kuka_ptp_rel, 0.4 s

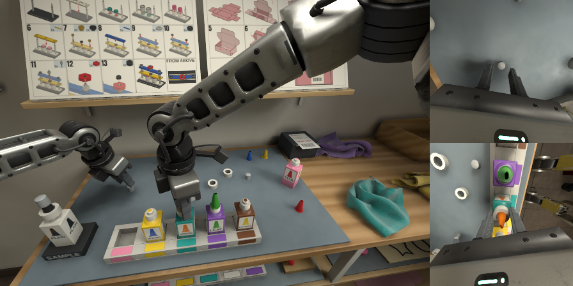R joints 128 -2 -130 95 -47 55 141, 397 24 120, 0 0 -100, -95 -30 0, 33. L joints 84 43 -90 83 -97 67 10, 569 216 58, 27 -15 -95, -49 -87 0, 33. Torso joints 416. Base. Camera 129 -12 451, 84 -11 -53, -13 -99 0

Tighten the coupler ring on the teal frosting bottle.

R: PTP_REL {A1 -1.22, A2 1.32, A3 1.59, A4 0.31, A5 -2.50, A6 0.91, A7 -7.07}
R: GRIP(48.2)
